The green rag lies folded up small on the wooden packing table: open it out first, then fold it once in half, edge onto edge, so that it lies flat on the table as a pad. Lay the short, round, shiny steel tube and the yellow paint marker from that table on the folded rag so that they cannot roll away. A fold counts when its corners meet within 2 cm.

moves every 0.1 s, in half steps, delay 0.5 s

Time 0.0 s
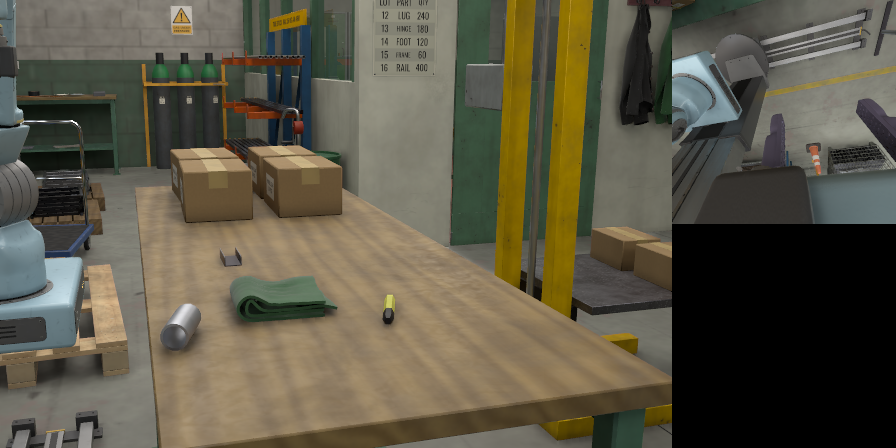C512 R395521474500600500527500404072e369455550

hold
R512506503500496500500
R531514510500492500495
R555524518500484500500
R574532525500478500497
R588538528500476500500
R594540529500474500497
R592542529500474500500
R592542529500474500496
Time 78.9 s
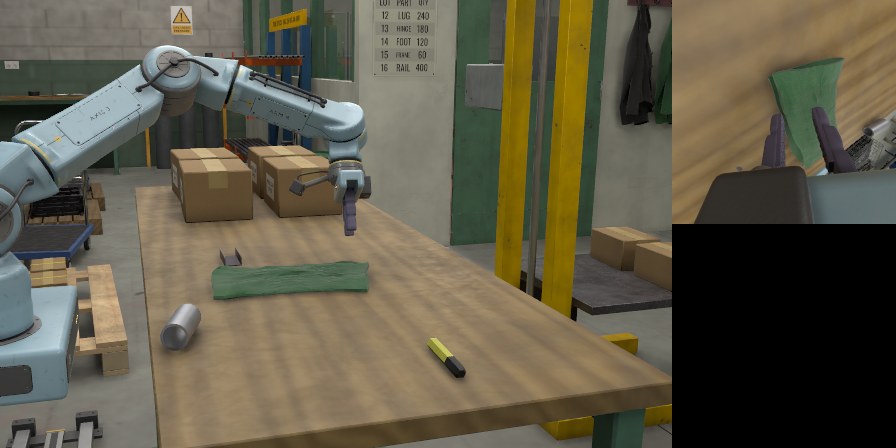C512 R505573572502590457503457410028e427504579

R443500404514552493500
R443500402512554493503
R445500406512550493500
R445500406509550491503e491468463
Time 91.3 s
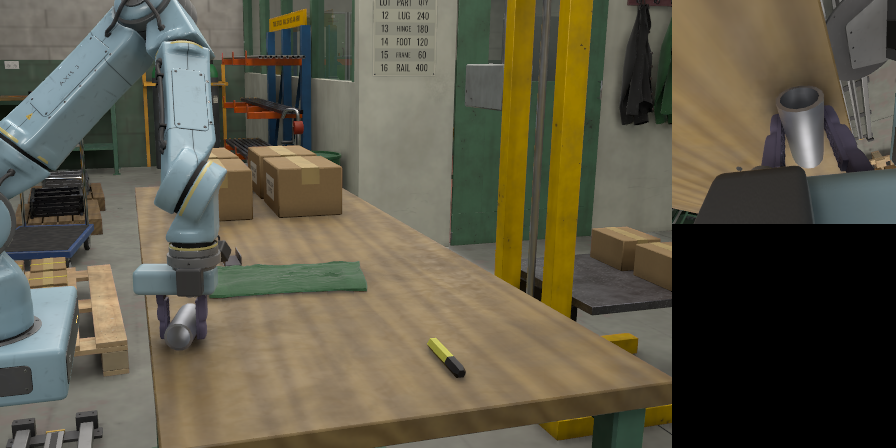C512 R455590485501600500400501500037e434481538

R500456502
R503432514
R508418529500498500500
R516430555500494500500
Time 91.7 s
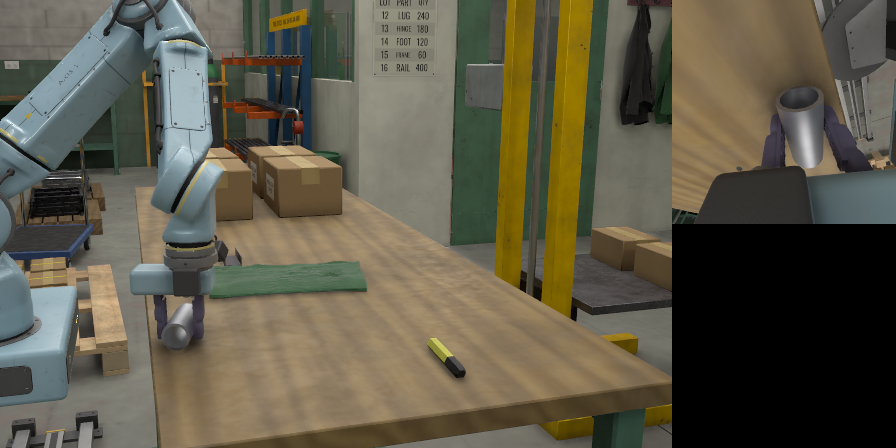C512 R454590485501600500400501500036e433481538

R522454579500492500500e446488558
R527480594500492500500e461504565
R527492600500492500500e466510561
R527498600500490500500
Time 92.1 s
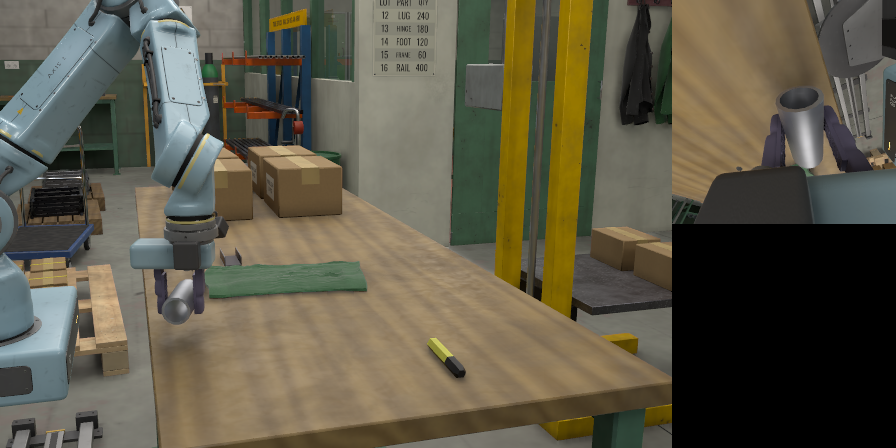C512 R455577488501600500400501499036e423474542

R529500598500490500500
R529500602500490500500
R527500600500492500500
R527504598500492500500
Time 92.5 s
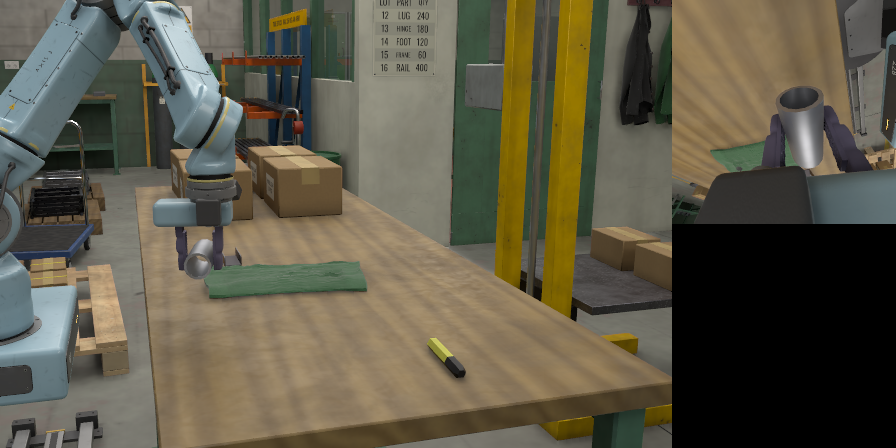C512 R460570507501600500400501493036e413473555

R527510596502490500500
R524532586502490500500
R519554569500494500500
R513564545500496500500e521548541
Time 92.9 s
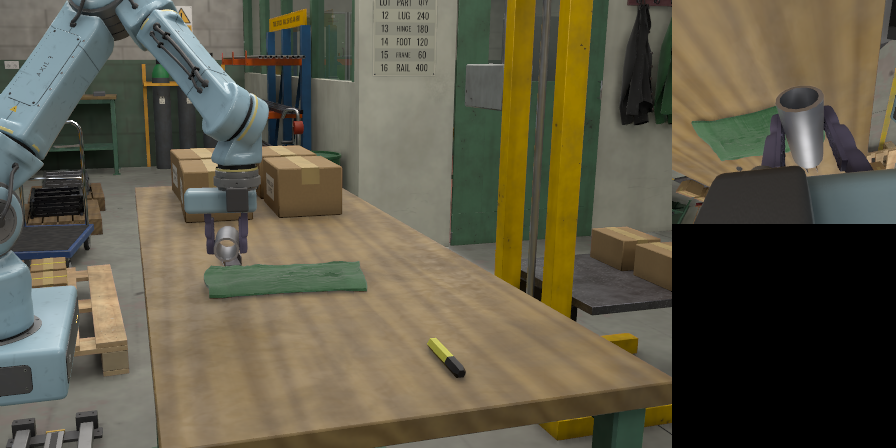C512 R466570529500600500401500487036e407477566

R505558520
R500542504
R500524498
R500512498
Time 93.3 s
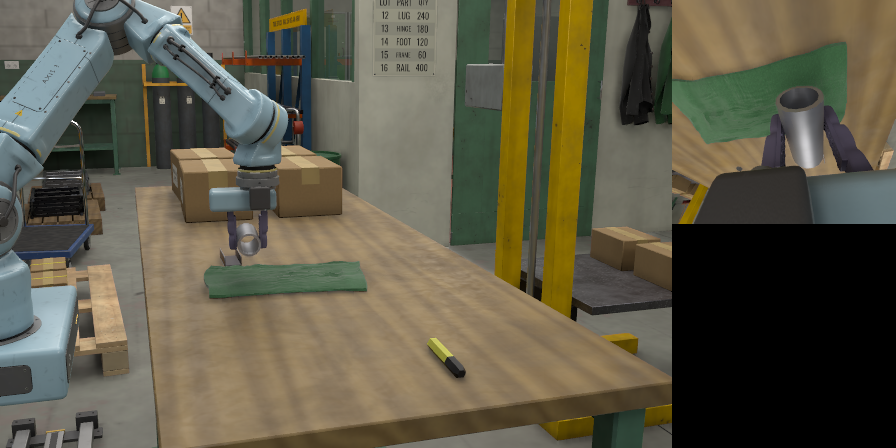C512 R471575546500600500402500481036e406482573

hold
R500498500
hold
hold
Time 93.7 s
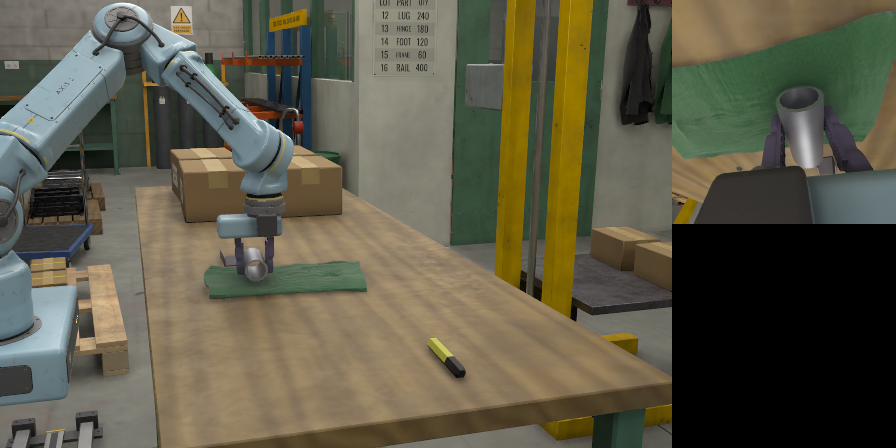C512 R472587550500600500402500480036e410490579

hold
R504500502500500500512
R506500502
hold
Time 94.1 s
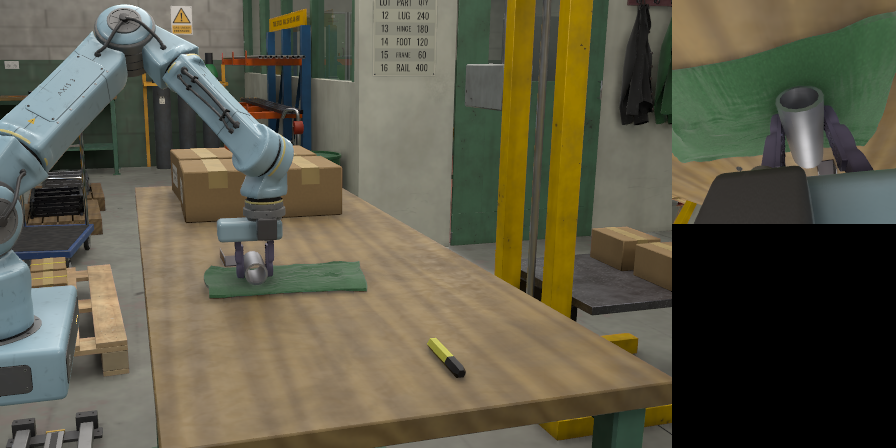C512 R472588550500600500402500480036e411491579

R502496500
R502474498
R506450494
R518434477
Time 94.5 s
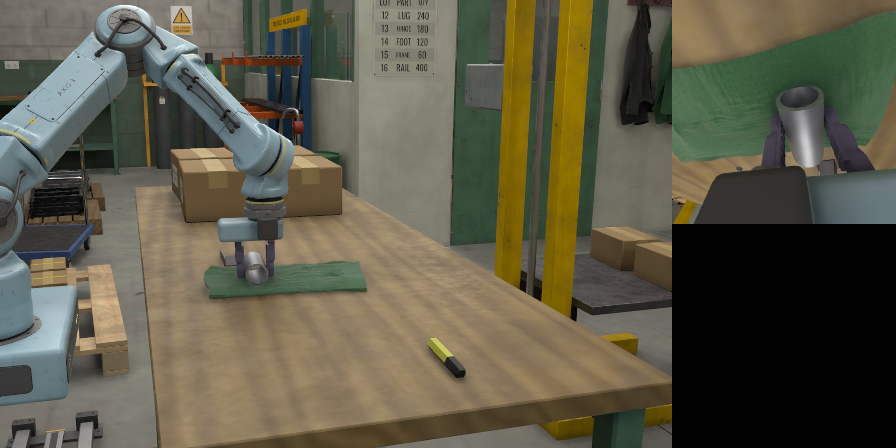C512 R473588550500600500402500480046e411491579

R535434457500500500497
R552454436
R563480423500500500496
R566496419e573518457
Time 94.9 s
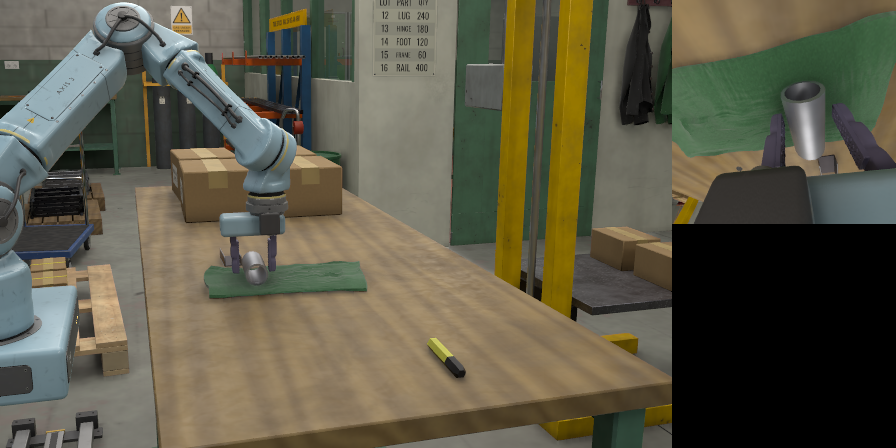C512 R473582550500600500402500480048e410488577

R568498415500498500500e575522454
R566500419e571524451
R568502417500500500496
R568500417
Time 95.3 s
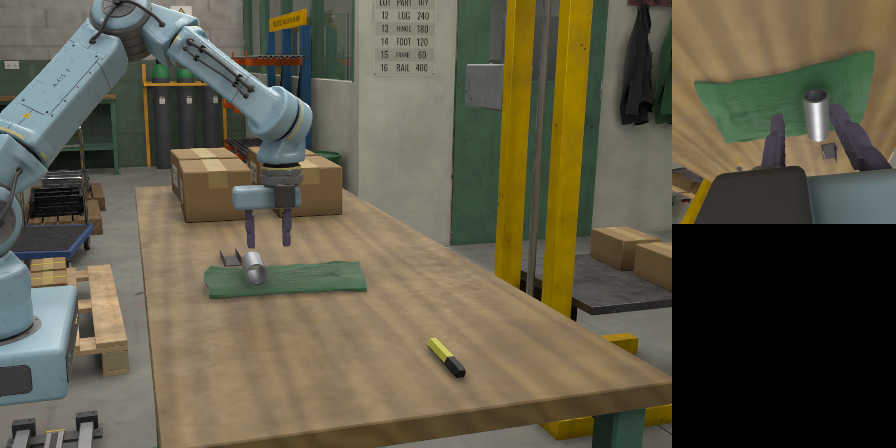C512 R484572537500600500402500480044e417485568

R568500417
R568500415
R568500415500498498497
R566500417
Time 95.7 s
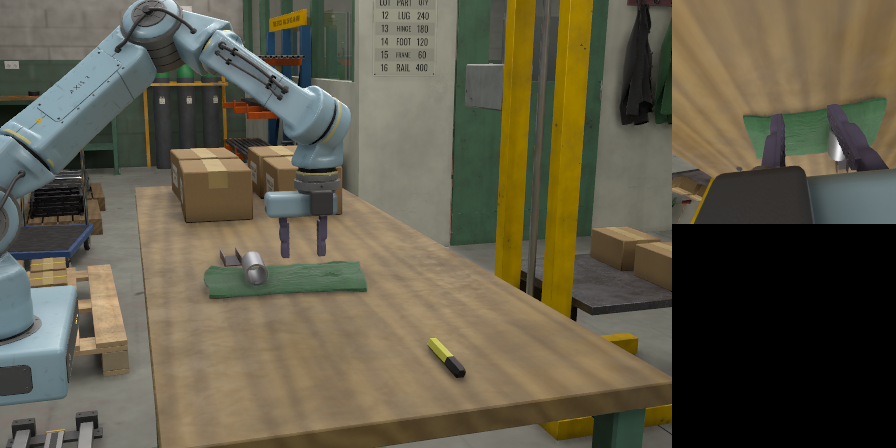C512 R496572522500600500402500479042e429489560

R566500419e555548428
R568504417
R566506419500500500496
R563510423
